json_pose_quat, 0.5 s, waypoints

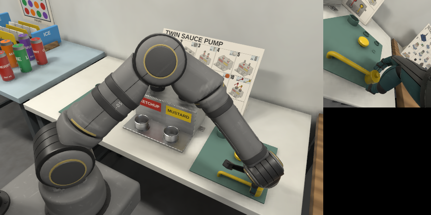R 368 -367 26, 0 0 -100, 97 -26 0, 44, tips 12 11 105, 20 67 105, 5 68 105. Base. Camera -136 -322 616, 70 38 -60, 49 -87 2
{"arm": {"position": [0.368, -0.367, 0.026], "rotation": [0.001, 0.793, 0.609, 0.003], "gripper": 0.044, "thumb": [0.012, 0.011, 0.105], "index": [0.020, 0.067, 0.105], "middle": [0.005, 0.068, 0.105]}, "base": [0.000, 0.000, 0.000]}

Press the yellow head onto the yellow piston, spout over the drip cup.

{"arm": {"position": [0.367, -0.367, 0.025], "gripper": 0.030, "thumb": [0.013, 0.019, 0.105], "index": [0.020, 0.060, 0.105], "middle": [0.005, 0.061, 0.105]}}
